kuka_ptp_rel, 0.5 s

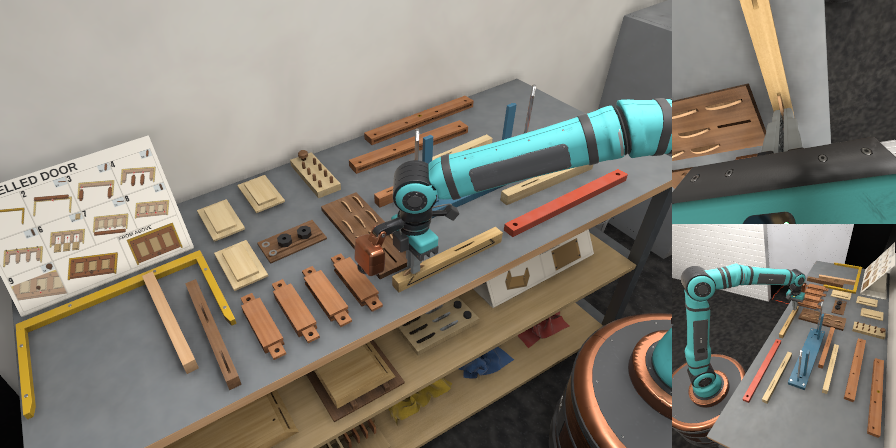R joints -63 11 98 0 71 -35, 376 621 48, 0 0 -100, -99 -14 0, 3. Base. Camera -362 1011 915, 72 -21 -66, -35 -93 -8

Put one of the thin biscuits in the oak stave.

PTP_REL {A1 -0.10, A2 -0.10, A3 0.17, A4 -0.26, A5 -0.39, A6 0.21}
GRIP(17.7)
